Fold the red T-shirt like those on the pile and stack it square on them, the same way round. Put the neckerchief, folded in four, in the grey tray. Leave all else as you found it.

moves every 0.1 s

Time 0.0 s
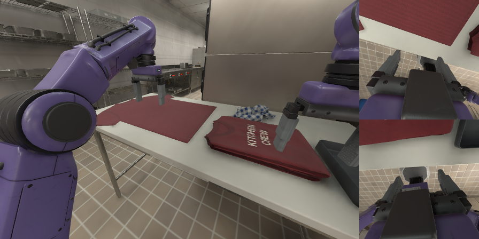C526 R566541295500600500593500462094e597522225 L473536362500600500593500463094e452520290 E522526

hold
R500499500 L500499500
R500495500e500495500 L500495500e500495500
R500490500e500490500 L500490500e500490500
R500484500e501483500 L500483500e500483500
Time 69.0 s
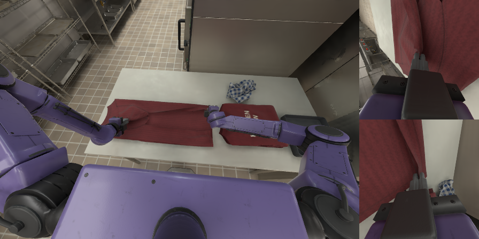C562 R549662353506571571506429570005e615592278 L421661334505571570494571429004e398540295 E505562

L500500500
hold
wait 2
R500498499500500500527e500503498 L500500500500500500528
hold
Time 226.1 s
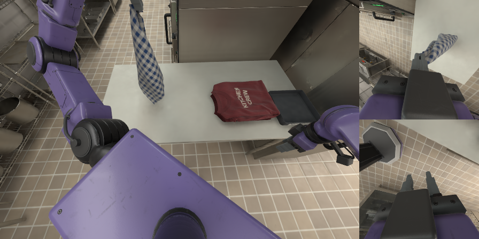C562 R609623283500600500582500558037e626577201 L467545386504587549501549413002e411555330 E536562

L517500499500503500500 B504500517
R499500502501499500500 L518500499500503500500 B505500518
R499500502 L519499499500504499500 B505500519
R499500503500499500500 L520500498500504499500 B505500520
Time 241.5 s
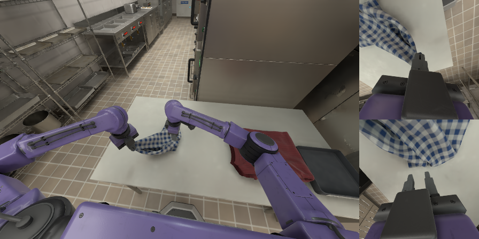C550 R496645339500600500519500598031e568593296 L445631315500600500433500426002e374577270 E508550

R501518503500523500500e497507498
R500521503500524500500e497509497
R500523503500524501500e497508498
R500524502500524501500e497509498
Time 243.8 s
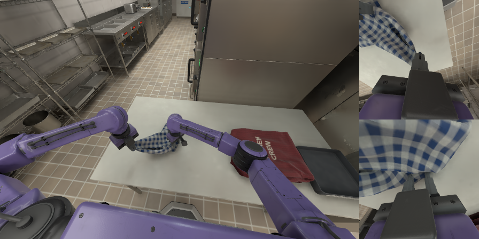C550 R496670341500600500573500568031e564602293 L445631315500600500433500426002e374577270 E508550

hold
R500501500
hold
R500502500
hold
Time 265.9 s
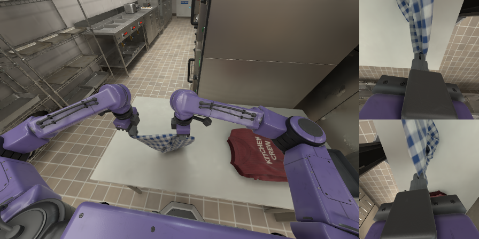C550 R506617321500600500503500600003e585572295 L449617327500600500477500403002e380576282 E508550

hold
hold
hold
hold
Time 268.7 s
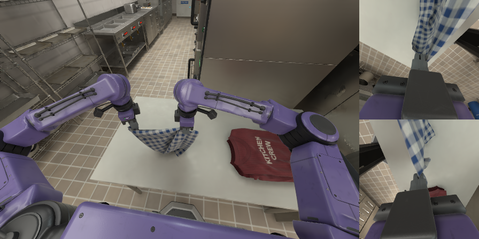C550 R509609324501600503506497600003e587567294 L451609332501600503533502406002e382572285 E508550

R504489506501501500500 L502489506501478498500
R504489506502501500500 L503489507501478499500
R504489506 L503490507501478499500
R505489507 L503489507501477499500
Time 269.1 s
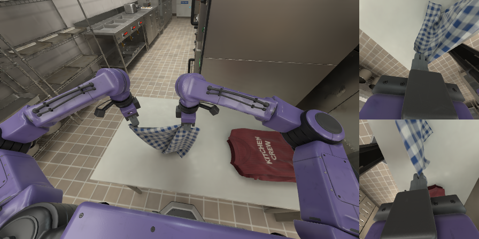C550 R510606327501600505507495600003e587564294 L452606334502600505557503418002e383570286 E508550

R505489507501501500500 L502489507501477499500
R504489507502501500500 L502489507501477499500e504496505
R504489506 L502489507501477499500
R504489507 L502489507501477499500
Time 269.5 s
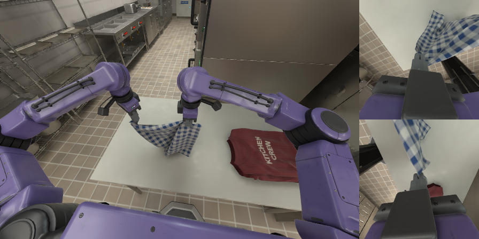C550 R512602329501600507508493599003e588562294 L452602336502600506578503437002e384568288 E508550

R505489507501501500500e499497500 L502489507501478499500
R504489507501501499500 L502489508501478499500
R504489507502501499500 L502489508501478499500
R504488507 L502489508501477498500
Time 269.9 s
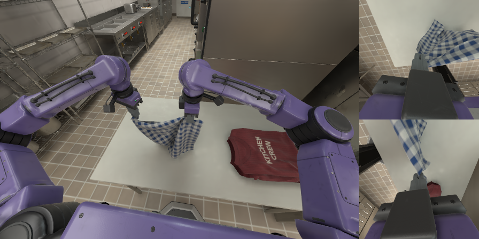C550 R513598331501600508509492599003e587560293 L453599339501600508590502457002e386565289 E508550

R505489508502501500500 L501488507501477498500
R505488508 L502488507501477497500
R505488508 L502488508501478497500e504493503
R504488508501500500500 L502489508501478497500e505494504
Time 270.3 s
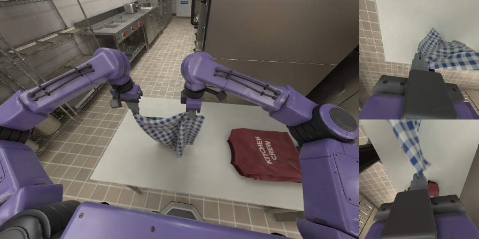C550 R515594334502600509510490599003e588558293 L454595341502600509599500483002e387561290 E508550

R504489508502500500500 L502489509501478497500e505494504
R504489508502501500500 L502488509501477497500e504493503
R505488508 L502488508501477497500e504494503
R505488508501501500500 L502488508501478497500e505492503
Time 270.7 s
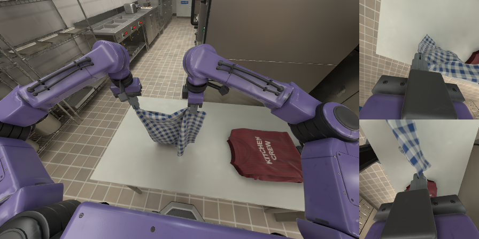C550 R516591337502599511510489599003e587556292 L454591345503599510599496510002e388559291 E508550

R505488508 L502488508501478497500e505490502
R504488509502500500500 L502488509501478497500e505490502
R504488509 L502487510501477497500e506490503
R504488509502501500500 L502488510501477496500e505493503
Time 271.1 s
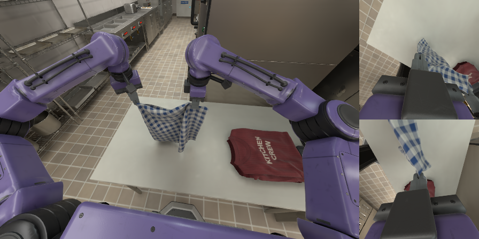C550 R518586340502599513511487599003e587554292 L455586348503599512592492539002e390556292 E508550

R505488509 L502488510501477496500
R505488509502501500500 L502488509501478497500
R505488509 L502488509501478497500
R505487509 L502488509501478497500
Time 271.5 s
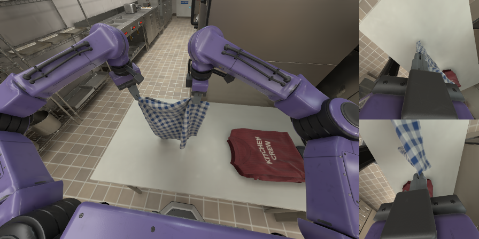C550 R520582343502599515512485598003e586552292 L456582351503599514577489562002e392553293 E508550

R505487509501500499500 L502487510501478497500
R504488510502501499500e494497501 L502487510501478497500
R504488510 L502487510500478497500
R504488510502501500500 L502488510501479497500
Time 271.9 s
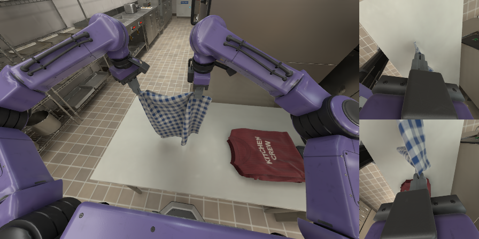C550 R521578346503599516512484598003e584551292 L456578354503599516561486578002e395549293 E508550

R504489508 L501489509501480497500e507493503
R504491507 L501491507501484498500
R503493505501500500500 L501493505501488498500
hold
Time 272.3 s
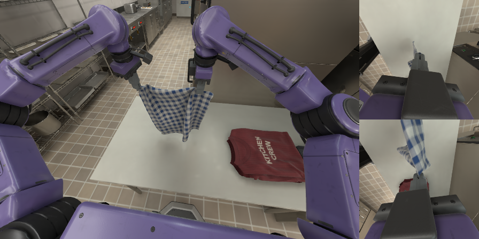C550 R522574349503599517513483598003e583549292 L457575357503599517541484590002e397546294 E508550

L500498501500497500500
hold
L500500500
hold
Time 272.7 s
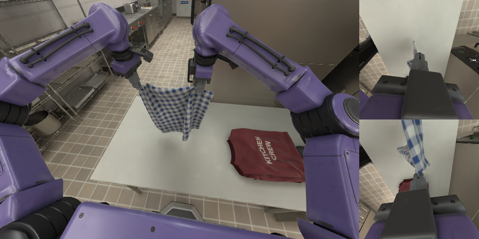C550 R522574350503598518513482598003e583549292 L457574358502598517537483591002e397546294 E508550

hold
hold
hold
hold
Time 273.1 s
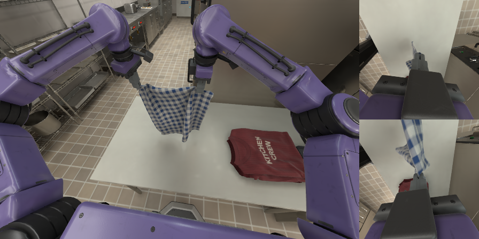C550 R522574350503598518513482598003e583549292 L457574358502599517537483591002e397546294 E508550

hold
hold
hold
hold
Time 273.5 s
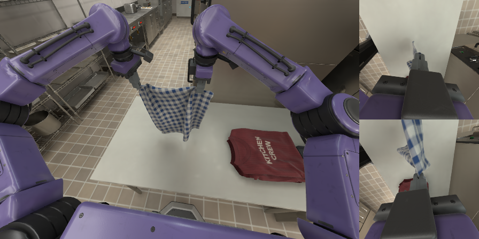C550 R522574350503598518513482598003e583549292 L457574358502599517537483591002e397546294 E508550

hold
hold
hold
hold
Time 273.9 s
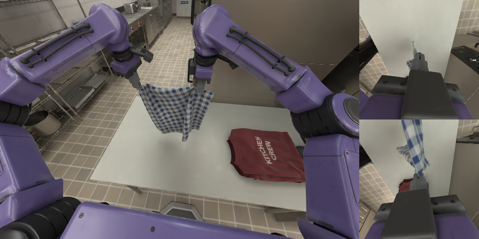C550 R522574350503598518513482598003e583549292 L457574358502599517537483591002e397546294 E508550

hold
hold
hold
hold
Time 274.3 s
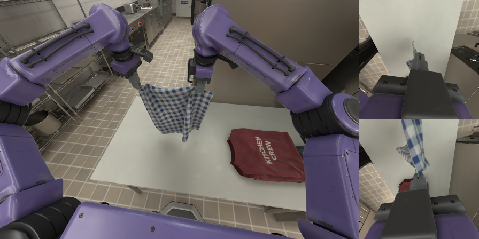C550 R522574350503598518513482598003e583549292 L457574358502599517537483591002e397546294 E508550

hold
hold
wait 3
R501498500 L499498500
R503497500 L497497500
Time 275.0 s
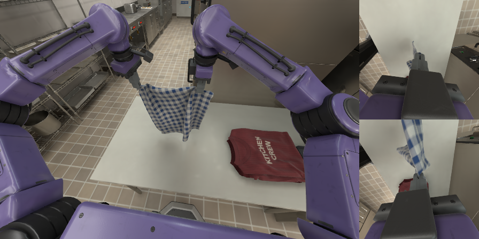C550 R522574350503598518513482598003e583549292 L457574358502599517537483591002e397546294 E508550

R505495499 L496495500500499499500
R505495499 L495495500
R505495499 L495495501
R505495499 L495495501500499500500
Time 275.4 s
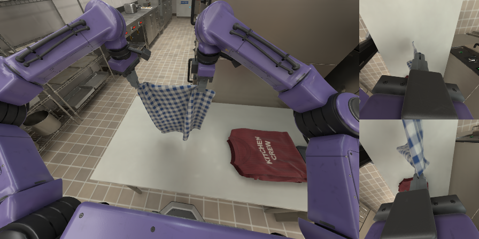C550 R524572350503598518513482598003e584548291 L455572358503598517537483591002e397546294 E508550

R505495499 L495495501
R506494499 L495494501e500494497
R506494499 L495494500500499500500e500493496
R506494499 L495494500e500493496
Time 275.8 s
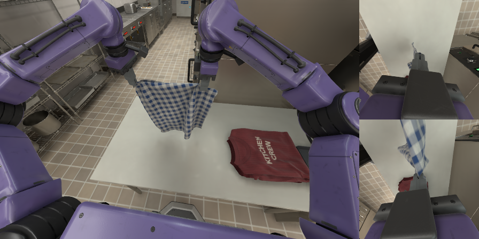C550 R526570349503598518513482598003e585547290 L453571359503599517536483592002e397544292 E508550

R505495499 L496495500
R505495499 L495495501500499500500
R505495499 L495495501
R505495499 L495495501
